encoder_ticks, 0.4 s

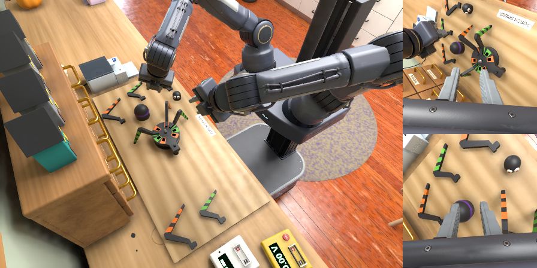R joints 4 47 39 76 -66 94 -10, 557 -175 150, 4 -43 -90, -79 54 -29, 30. L joints 9 23 27 87 10 58 25, 515 67 259, 13 -66 -74, -23 70 -67, 30. Torso joints 513. Base. Camera 769 497 821, -31 -49 -82, -85 53 0
2093,2587,2487,2918,1294,3119,1940,30,2150,2314,2350,3042,2157,2714,2332,30,513,0,0,2048

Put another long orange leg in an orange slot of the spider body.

2150,2497,2500,3101,1228,3051,1735,30,2150,2314,2349,3042,2157,2713,2332,30,514,0,0,2048
